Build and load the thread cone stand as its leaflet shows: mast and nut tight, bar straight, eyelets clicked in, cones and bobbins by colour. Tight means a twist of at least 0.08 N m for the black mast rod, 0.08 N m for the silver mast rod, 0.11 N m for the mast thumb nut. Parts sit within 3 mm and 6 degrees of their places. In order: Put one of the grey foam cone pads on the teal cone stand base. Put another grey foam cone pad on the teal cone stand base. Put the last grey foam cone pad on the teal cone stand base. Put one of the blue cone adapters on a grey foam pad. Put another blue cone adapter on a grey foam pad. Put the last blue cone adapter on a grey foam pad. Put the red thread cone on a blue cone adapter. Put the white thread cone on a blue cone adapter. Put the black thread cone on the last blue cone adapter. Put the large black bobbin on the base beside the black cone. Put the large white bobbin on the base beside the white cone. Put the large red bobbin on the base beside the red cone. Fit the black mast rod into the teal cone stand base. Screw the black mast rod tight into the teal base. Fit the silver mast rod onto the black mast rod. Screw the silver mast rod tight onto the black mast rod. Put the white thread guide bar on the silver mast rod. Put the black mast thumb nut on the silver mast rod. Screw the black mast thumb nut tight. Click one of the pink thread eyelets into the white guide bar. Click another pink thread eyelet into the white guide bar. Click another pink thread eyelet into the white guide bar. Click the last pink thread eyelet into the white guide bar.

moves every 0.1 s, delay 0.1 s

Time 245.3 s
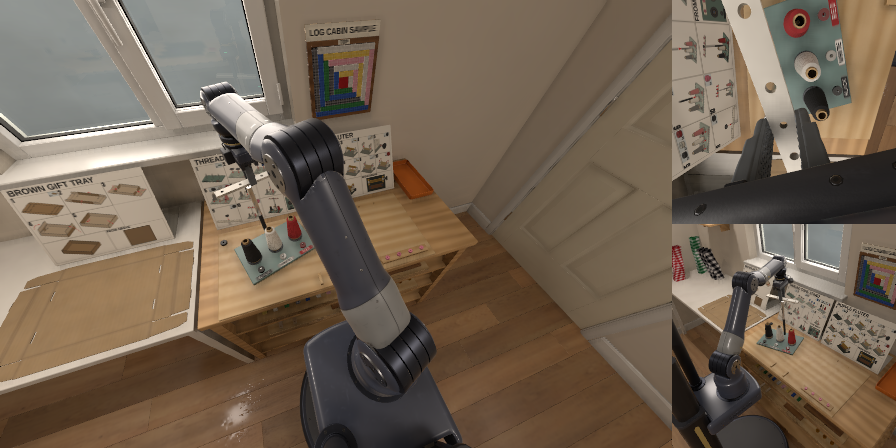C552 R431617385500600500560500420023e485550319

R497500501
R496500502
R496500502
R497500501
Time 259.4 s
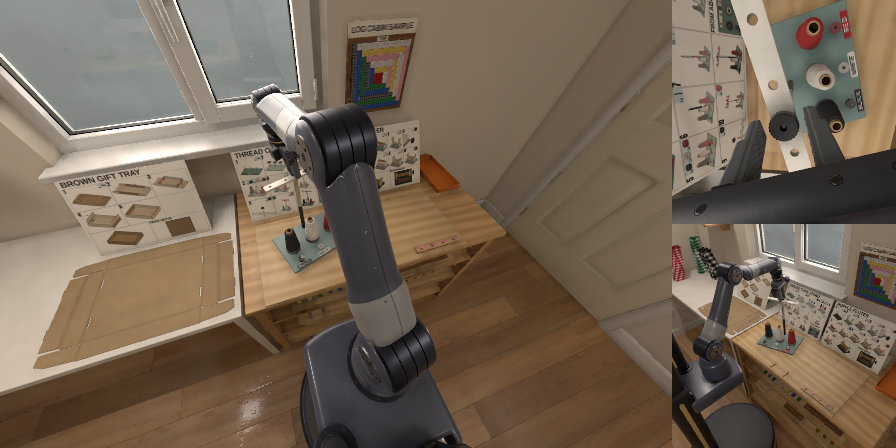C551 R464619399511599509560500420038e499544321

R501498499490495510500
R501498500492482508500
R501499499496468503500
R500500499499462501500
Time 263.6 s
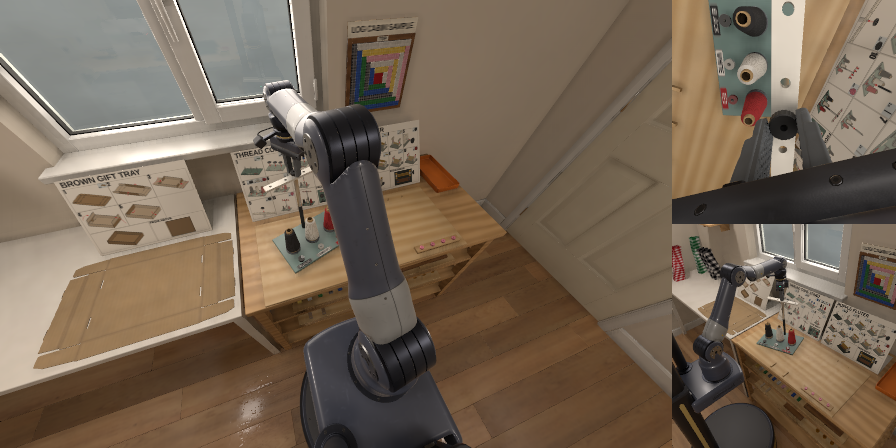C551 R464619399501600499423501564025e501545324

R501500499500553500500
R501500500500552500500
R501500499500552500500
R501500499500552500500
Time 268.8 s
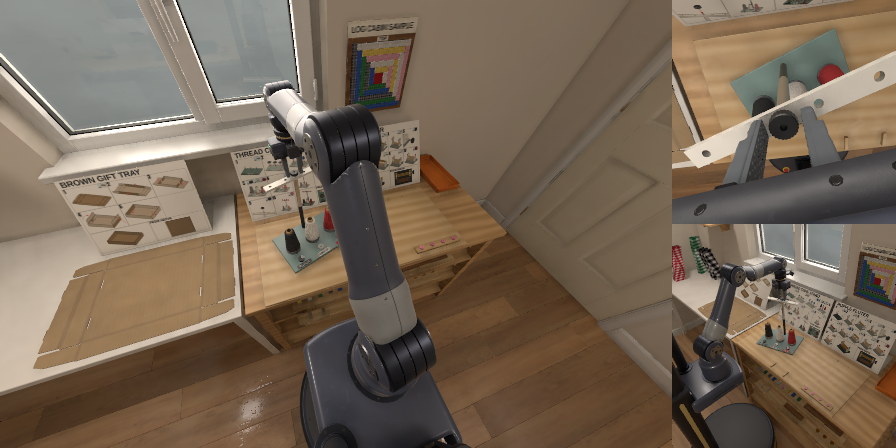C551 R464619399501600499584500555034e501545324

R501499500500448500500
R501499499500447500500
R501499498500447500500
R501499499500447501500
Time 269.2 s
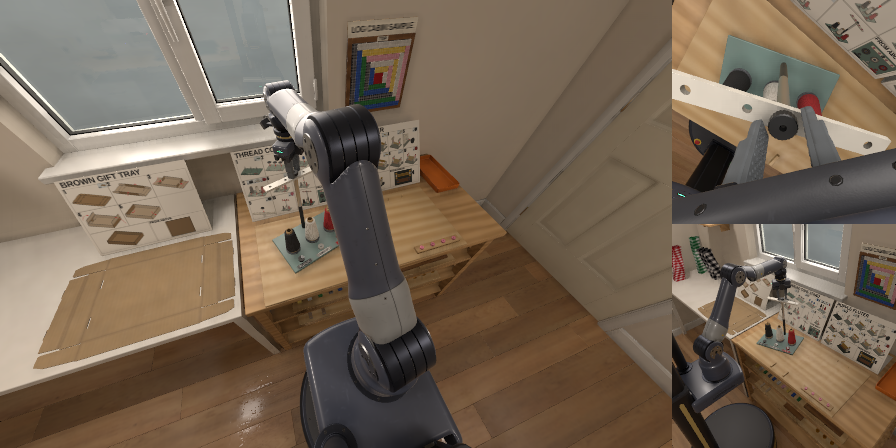C551 R464619399501600499510501600034e501545324

R501499499500447501500
R501499500500448500500
R501499499500448500500
R501499499500447500500
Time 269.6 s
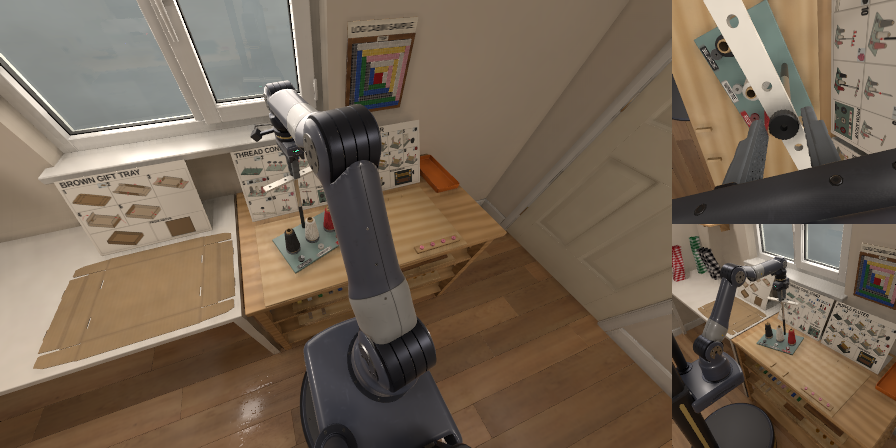C551 R464619399501600499435501576034e501545324

R501499499500448500500
R501499499500448500500
R501499499500452501500
R501499499500469501500
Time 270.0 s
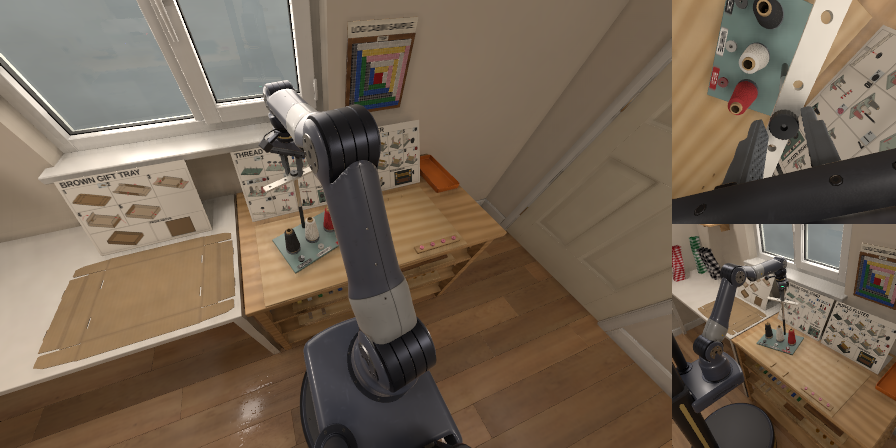C551 R464619399501600499400501508034e501545324

hold
hold
R501499500500500500484
hold
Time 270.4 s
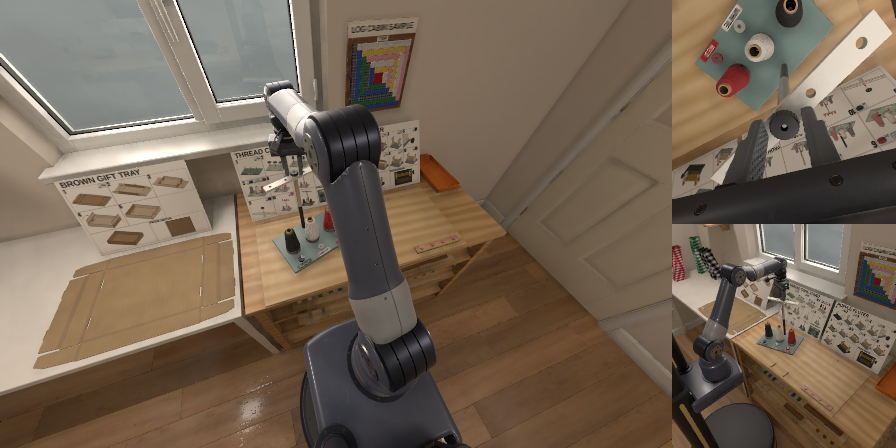C551 R464619399500600498401500490034e501545324

hold
hold
hold
hold
R501500499501523500500
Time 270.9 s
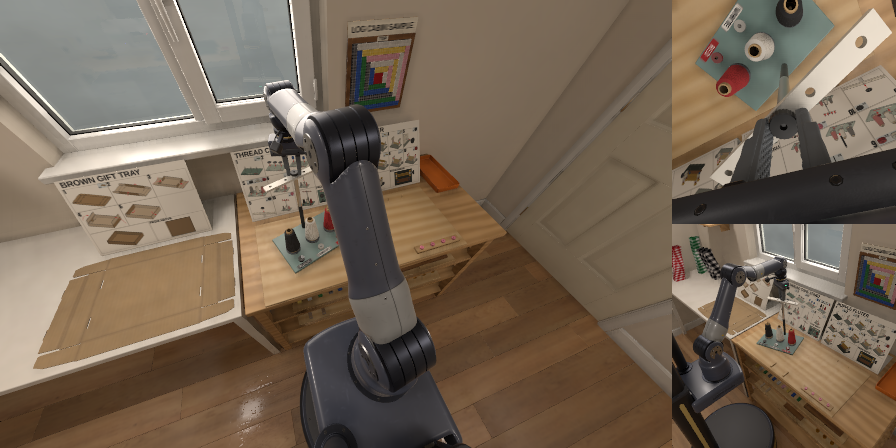C551 R464619399500600498401500489024e501546324

R501501499501545500500
R501501499500552500500
R501501499500553500500
R501501499500552500500
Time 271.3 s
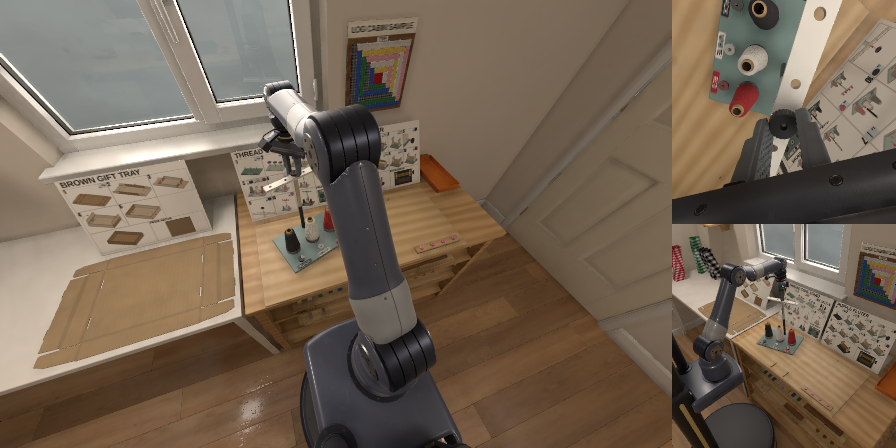C551 R464619399500600499409501542024e501545324

R501501499500552500500
R501501499500553500500
R501501499500553500500
R501501500500552500500
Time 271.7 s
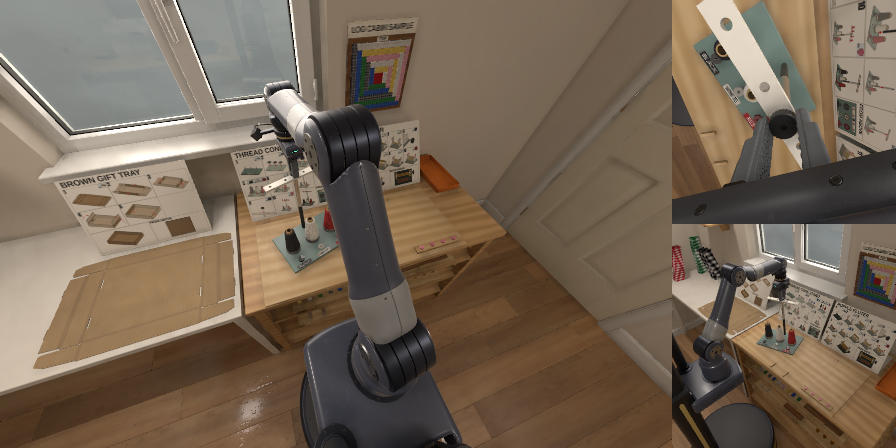C551 R464619399500600499466501594024e501545324

R501501500500553500500
R501501499500553500500
R501501499500553500500
R501501500500552499500
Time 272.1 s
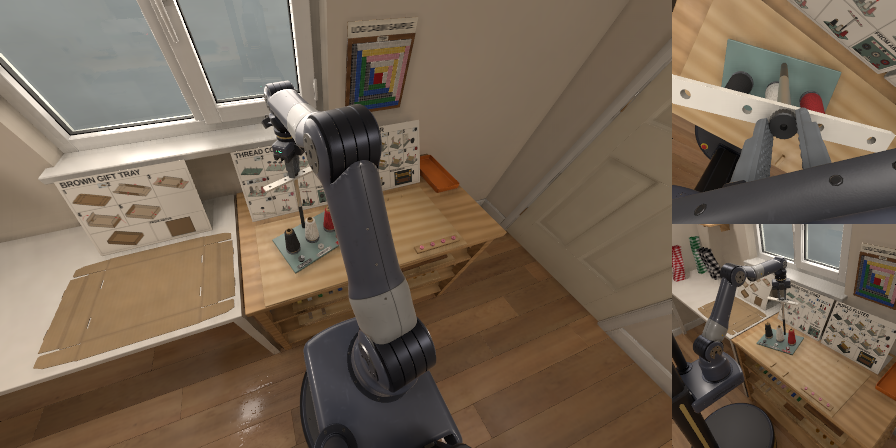C551 R464619399500600499544501590024e501545324

R501500500500552499500
R501500500500553500500
R501500500500552500500
R501500500500553500500
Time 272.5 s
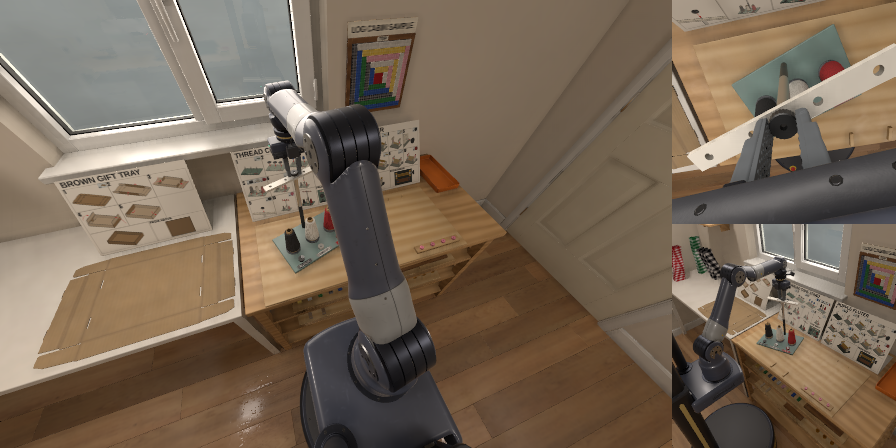C551 R464619399500600498597500522024e501545324

R501500500501553500500
R501500500500553499500
R501500500500553499500
R502500499500553500500
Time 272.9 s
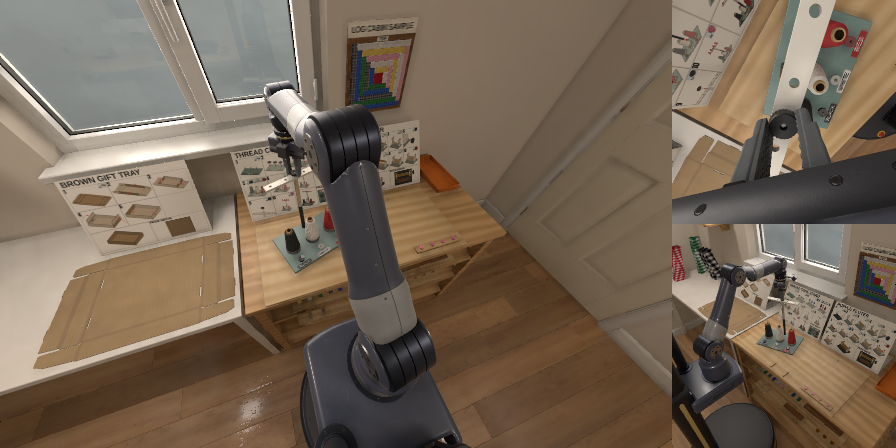C551 R464619399500600498584499445024e501546324

R502500499501553500500
R501500500500552499500
R501500500500552499500
R502500499500552500500
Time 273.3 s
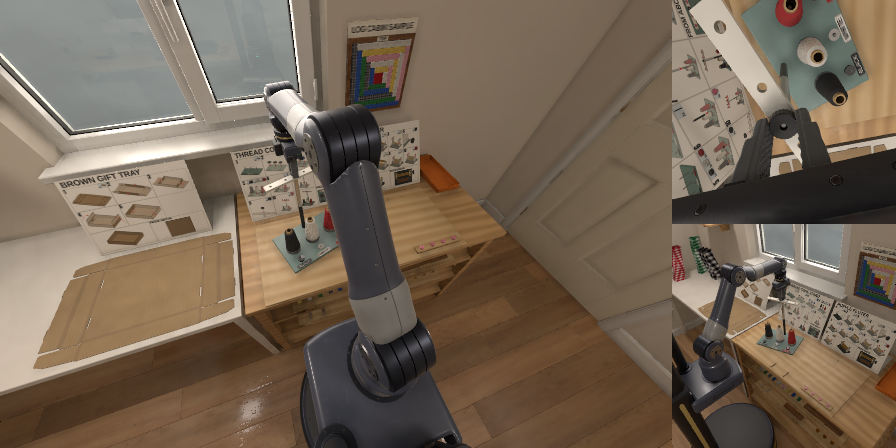C551 R464619399500600499529499404024e501545324

R502500499500550500500
R501500499500538500500
R501500499500524500500
R501500499500519500500
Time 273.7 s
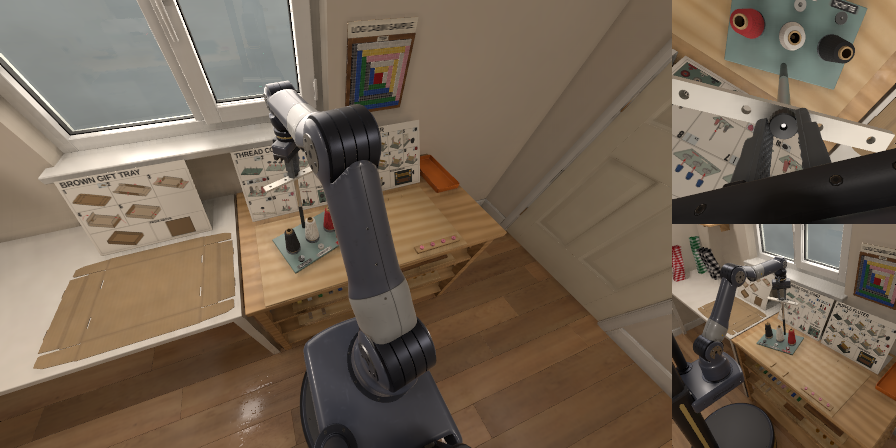C551 R464620399500600499456499410024e501545324

R502500499500518500500
R502500499500517500500
R501500499500516499500
R501500499500510499500
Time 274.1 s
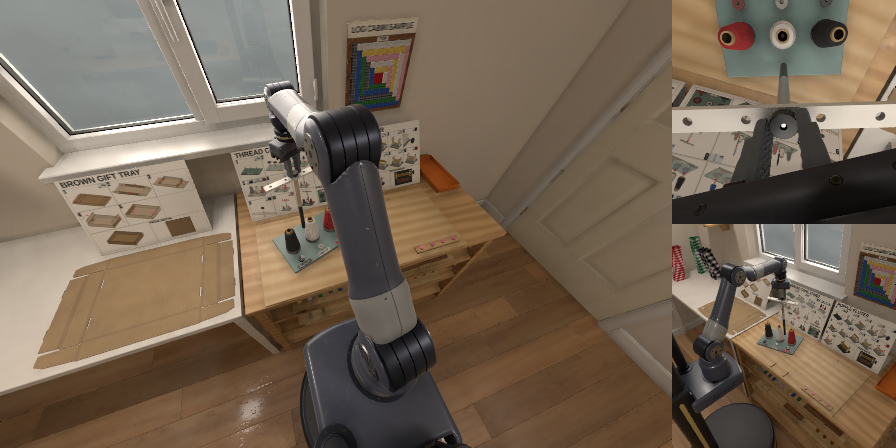C551 R464620399500600499437499423024e501545324

R502500499500503500500
hold
hold
R501499499500500500500
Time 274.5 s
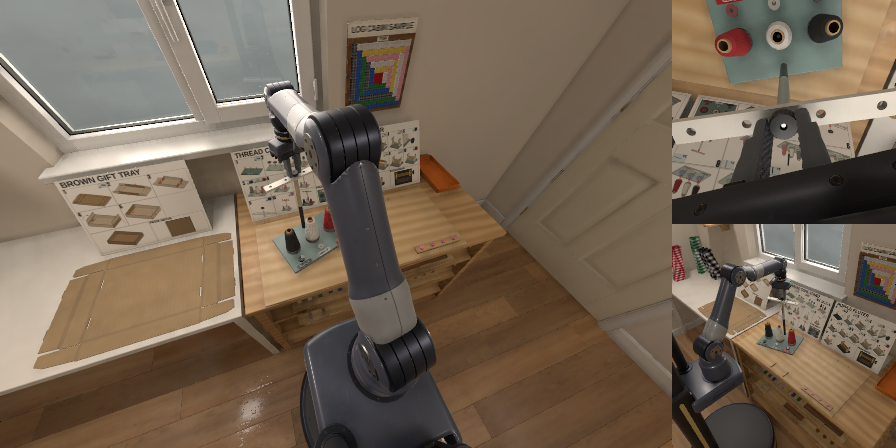C551 R464620399500600499430499429024e501545324

hold
hold
hold
R501499499500500500510
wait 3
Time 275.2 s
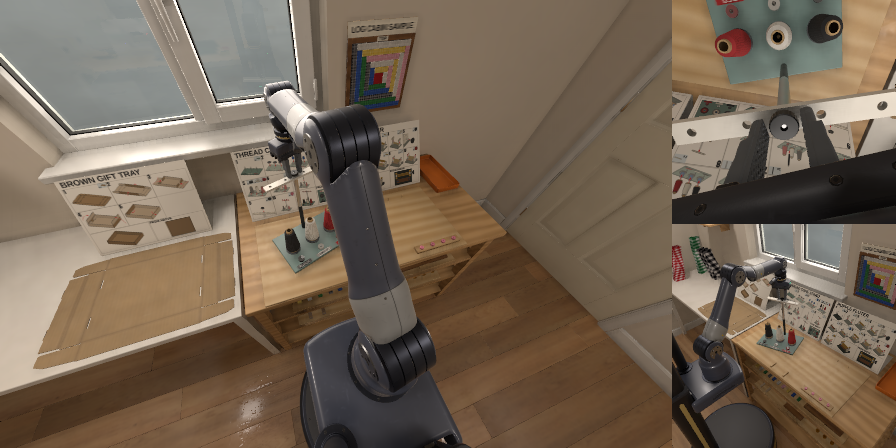C551 R464620399500600499429499429035e501545324

R501499499500498500500
R501500499500481500500
R501500500500461500500
R501500500500450500500
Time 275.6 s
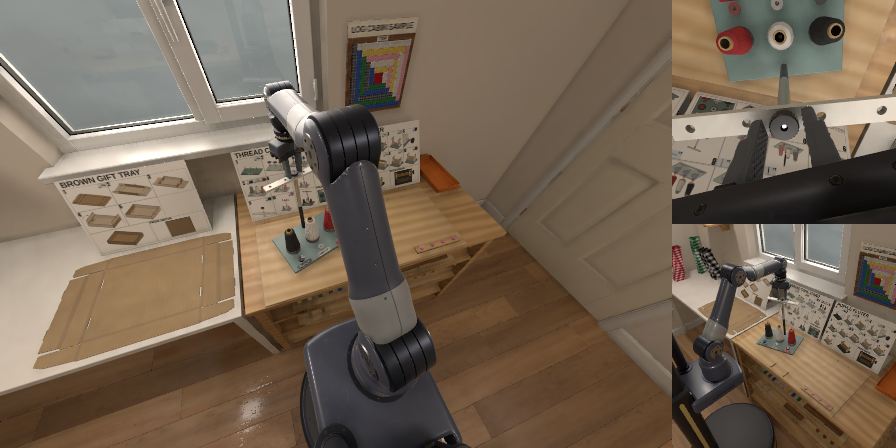C551 R464620399501600499445499417034e501546324

R501499499500447500500
R501499499500448500500
R501499499500447501500
R501499499500447501500
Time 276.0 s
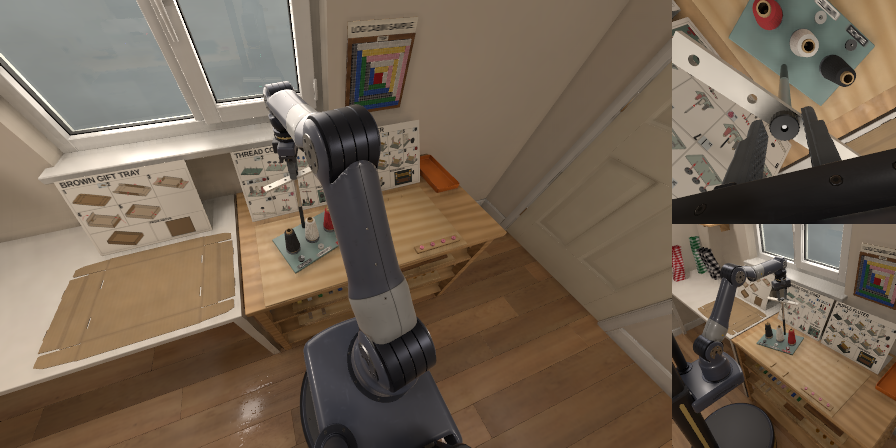C551 R464620399501600499511499401034e501546324

R501499499500448500500
R501499499500447500500
R501499499500447500500
R501499499500448500500
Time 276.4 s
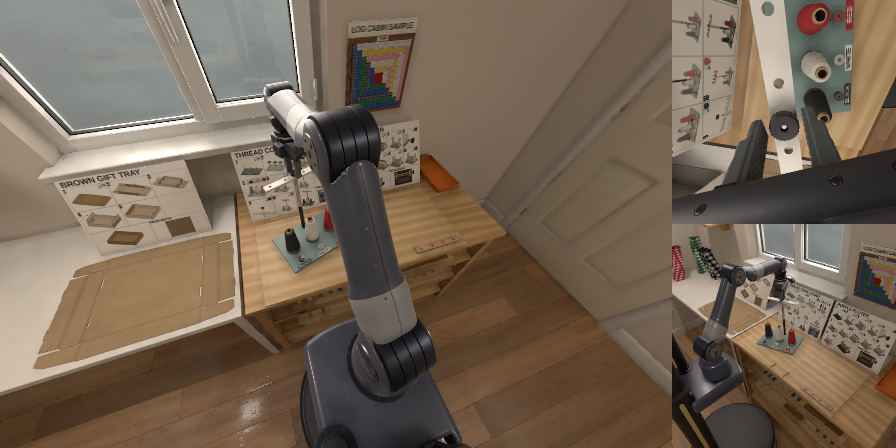C551 R464620399501600499579499439034e501545324

R501499499500448500500
R501500499500447500500
R501499499500447500500
R501499499500447500500
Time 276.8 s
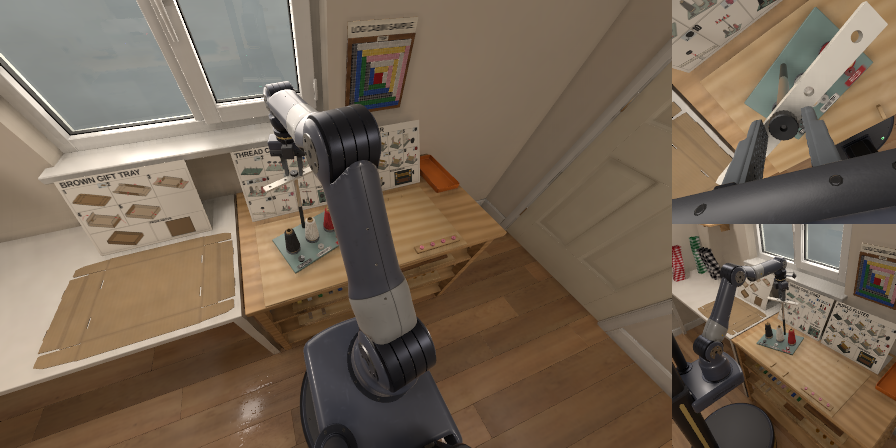C551 R464620399501600499597500523034e501545324

R501499500500447500500
R501500500500448500500
R501500499500448500500
R501499499500447500500
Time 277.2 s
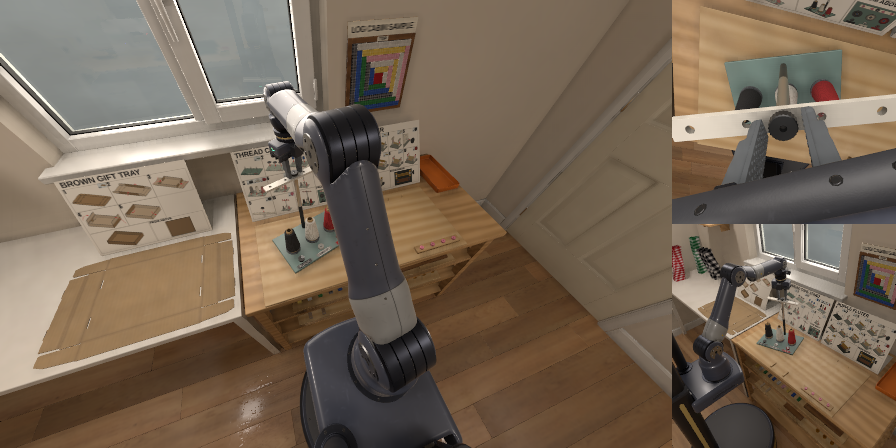C551 R464620399501600499560500580034e501545324

R501498499500447500500
R501499499500447500500
R501499499500448500500
R501499499500447500500
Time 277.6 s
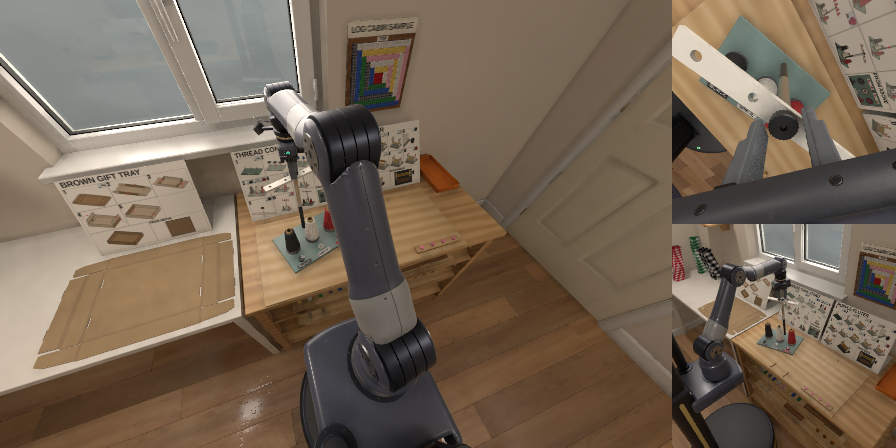C551 R464620399500600499474501596034e501545324

R501499499500448500500
R501500499500447500500
R501500499500447500500
R501499499500448500500
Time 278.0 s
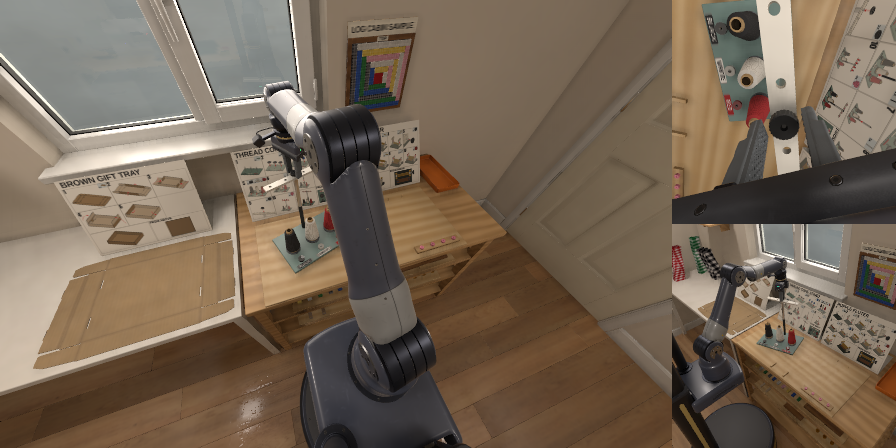C551 R464620399501600499413501549034e501545324

R501499499500449500500
R501499500500466500500
R501499500500486500500
hold
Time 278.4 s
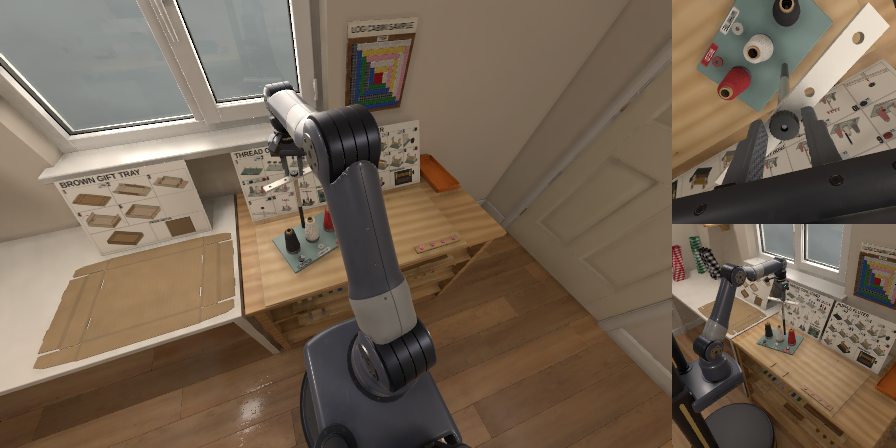C551 R464620399501600499400501490034e501546324

R501499499500500501484
hold
hold
hold
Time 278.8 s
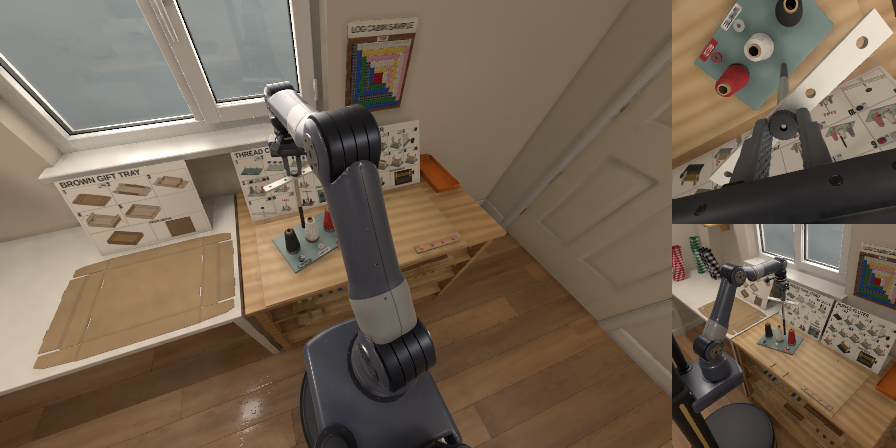C551 R464620399500600499401500489025e501545324

hold
hold
R501499499500522500500
R501499499500545500500
R501499499500552500500
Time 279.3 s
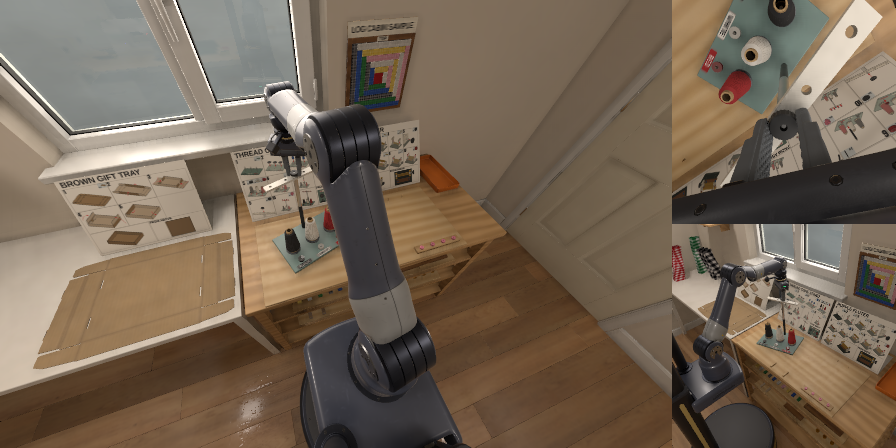C551 R464620399500600499401500512025e501545324

R501499499500552500500
R501499499500552500500
R501499499500553500500
R501499499500553500500
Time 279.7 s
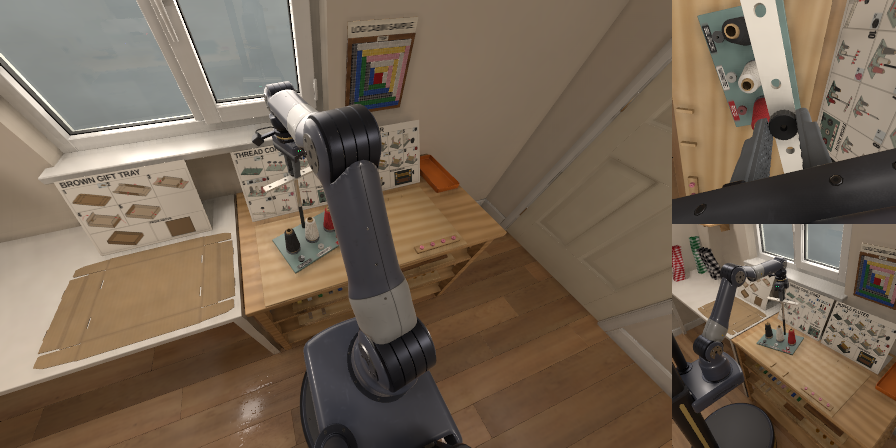C551 R464620399500600499439501579025e501545324

R501499499500553500500
R501499499500552500500
R501499499500552500500
R501499499500553500500
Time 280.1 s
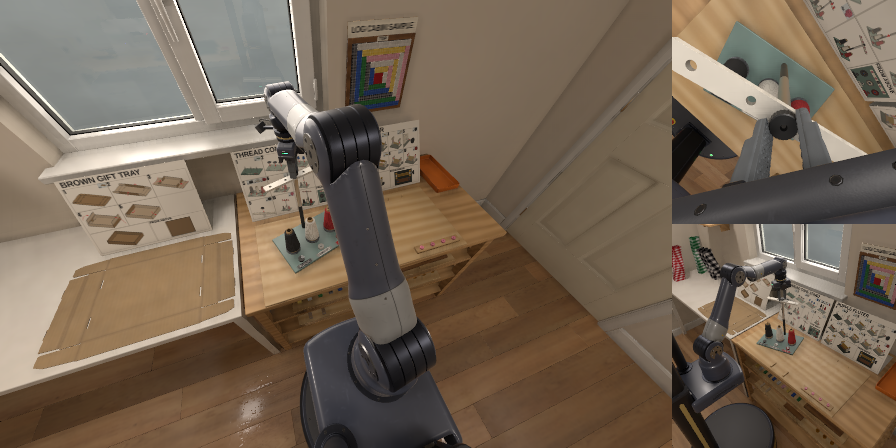C551 R464620399500600499524501597025e501545324

R501499499500553500500
R501499499500553500500
R501499500500553500500
R501499500500553500500
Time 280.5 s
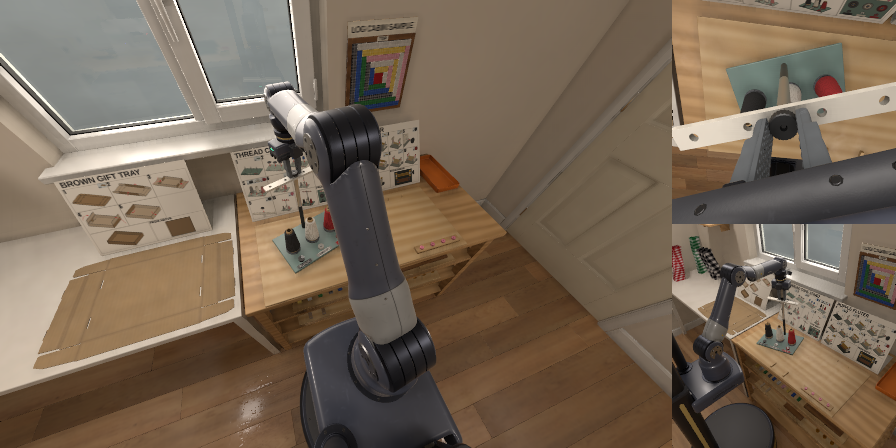C551 R464620399500600499581500558025e501545324

R501499499500552500500
R501498499500552500500
R501498499500552500500
R501498500500553500500
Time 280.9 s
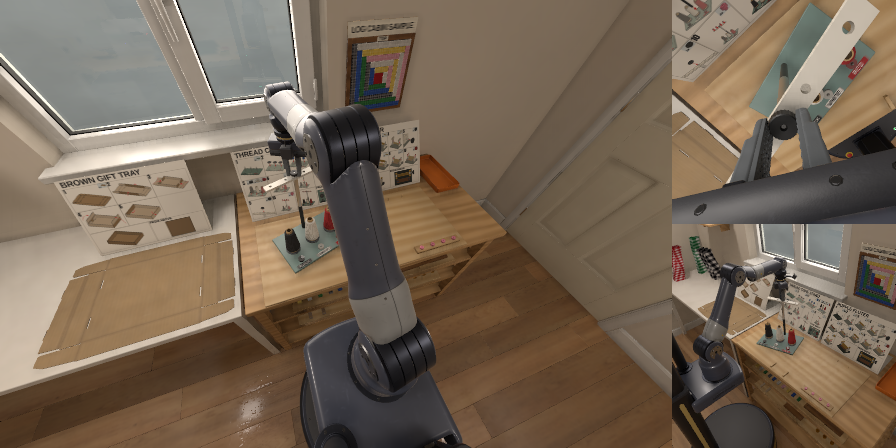C551 R464620399500600499598500483025e501545324

R502498499500550500500
R502498499500538500500
R501498499500525500500
R501498499500519499500
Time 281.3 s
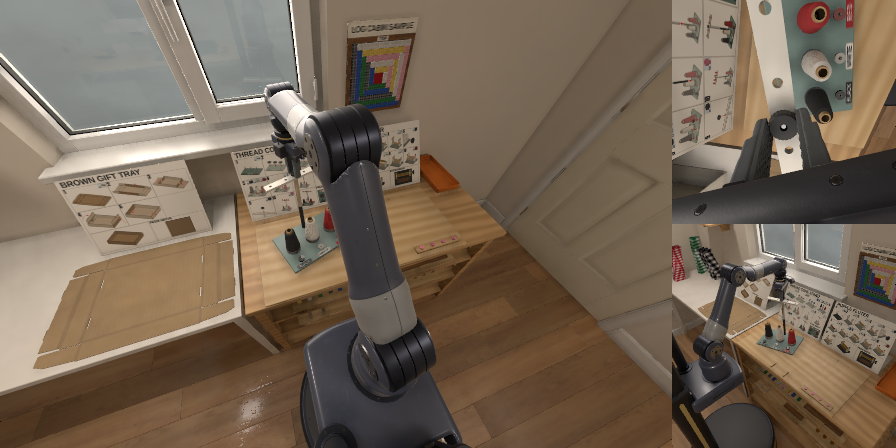C551 R464620399500600499568499427025e501545324

R502498499500517500500
R502498499500517500500
R501498499500520500500
R501498499500532500500
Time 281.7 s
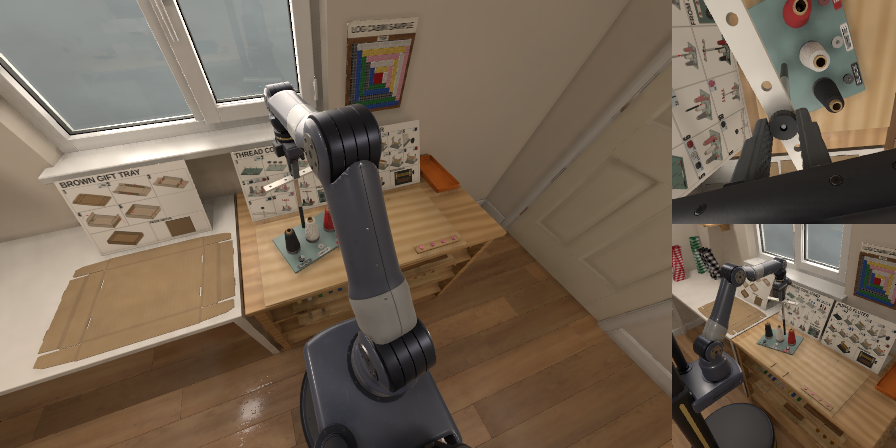C551 R464620399500600499542499409025e501545324

R501498499500545500500
R502498499500552500500
R502498499500552500500
R501498499500552500500
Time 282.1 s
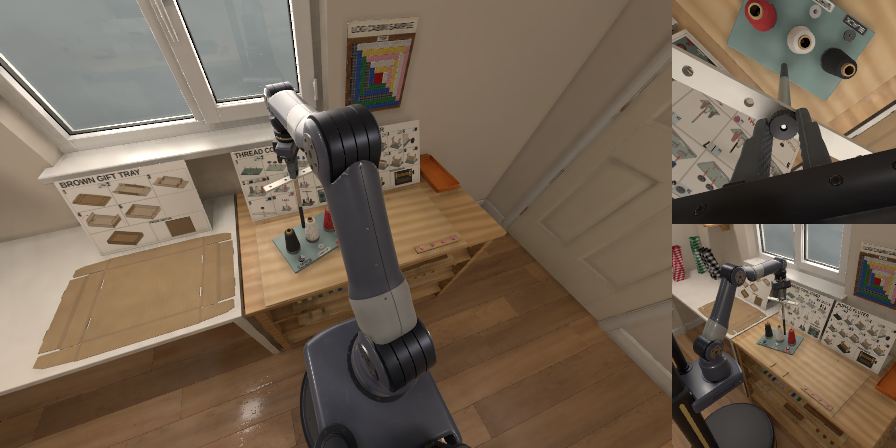C551 R464620399500600499470499404025e501545324

R501498499500549500500
R501498499500530500500
R501498499500511500500
hold
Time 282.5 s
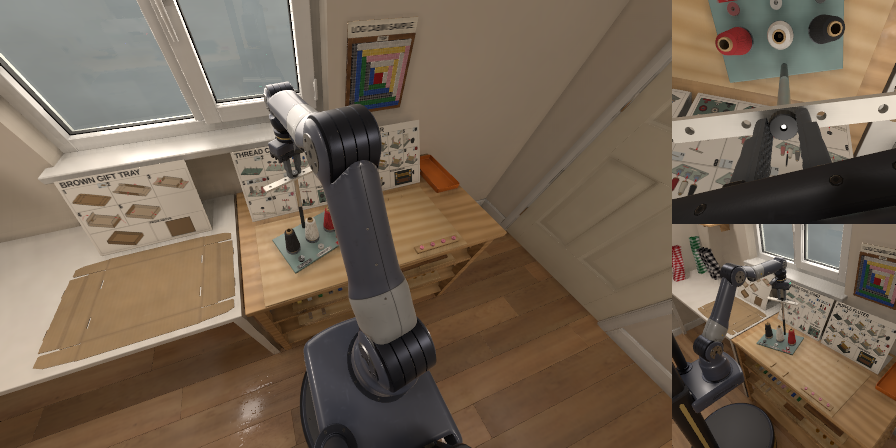C551 R464620399500600499430500429025e501545324

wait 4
R502497499
hold
hold
R501497499500500500510
R501497499500500500509
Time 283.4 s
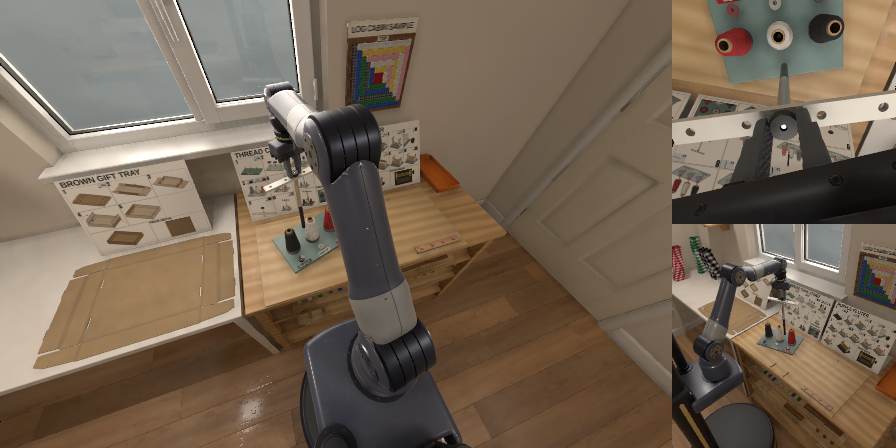C551 R464620398500600499430500429025e501545324

hold
hold
R501500499500497500500
R501500499500479500500
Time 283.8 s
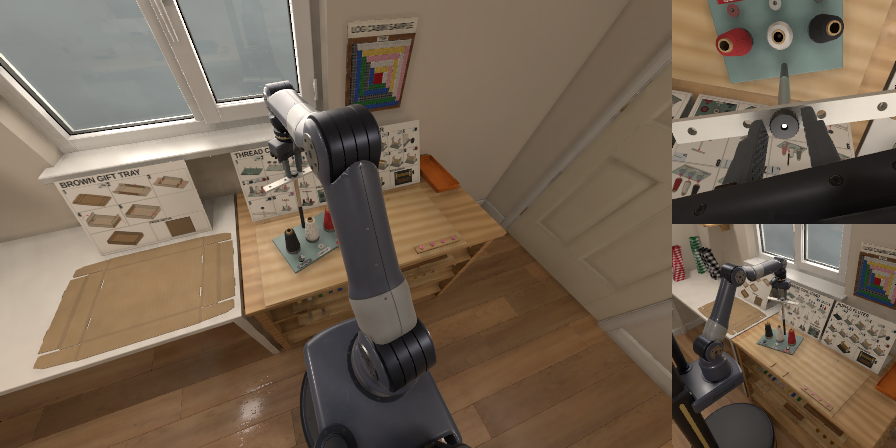C551 R464619399500600499431500427034e501545324

R501499499500461500500
R501499499500453500500
R501499499500451500500
R501500499500451500500
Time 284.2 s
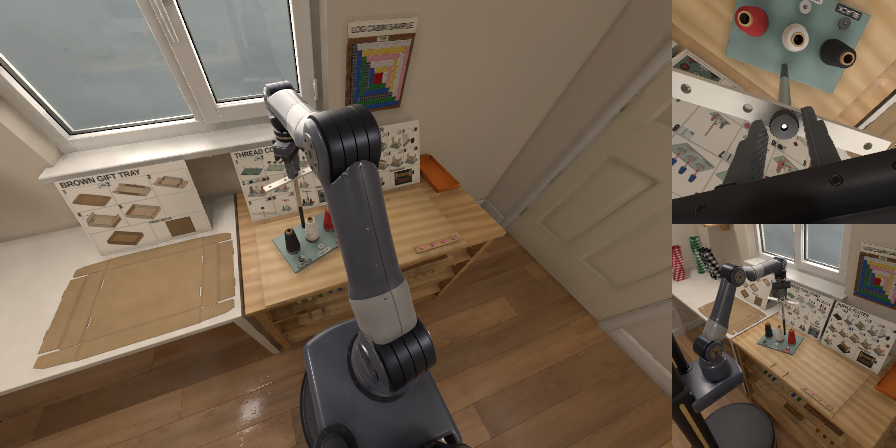C551 R464619399501600499481499402034e501545324

R501500499500451500500
R501499499500451500500
R501499499499451500500
R501499499499451500500
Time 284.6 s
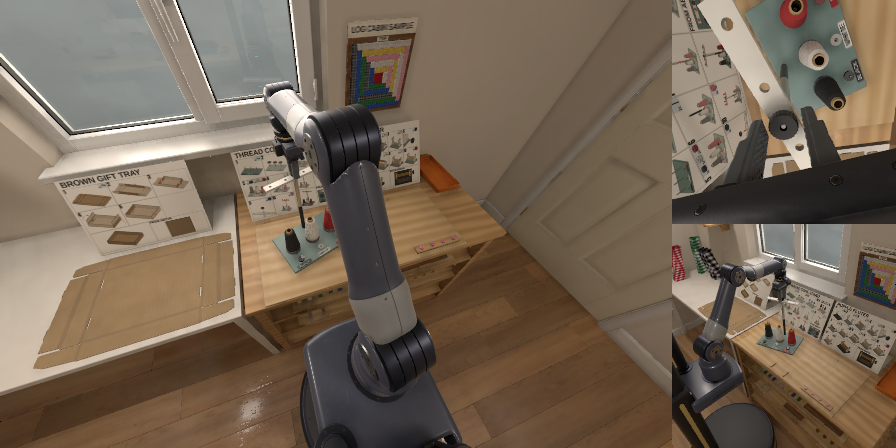C551 R464619398501600499560499420034e501545324

R501499500500451500500
R501498499500450501500
R501499499500451501500
R501499499500451500500
